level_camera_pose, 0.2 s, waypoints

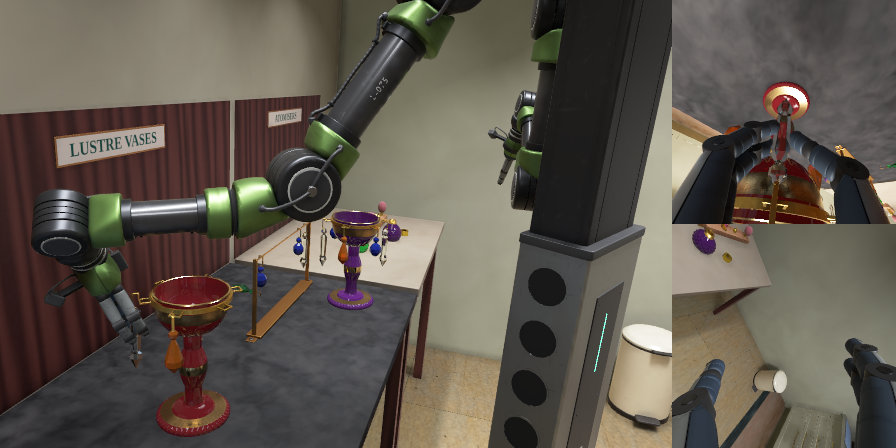R 552 221 1628, 21 50 84, 41 -83 39, 126, tips 0 -75 146, 12 74 147, -12 74 147. L -311 427 802, 39 91 15, -46 5 89, 9, tips 0 13 145, 12 -13 146, -12 -12 146. Base. Camera 1395, 2 27 96, 100 -6 0
R638555657521550584541417539126t500500500i500500500m500500500 L422607451539591515454505589009t500500500i500500500m500500500 B500500500

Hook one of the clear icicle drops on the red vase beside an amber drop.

L424608451539591515455504589000t500495498i500506498m500504498
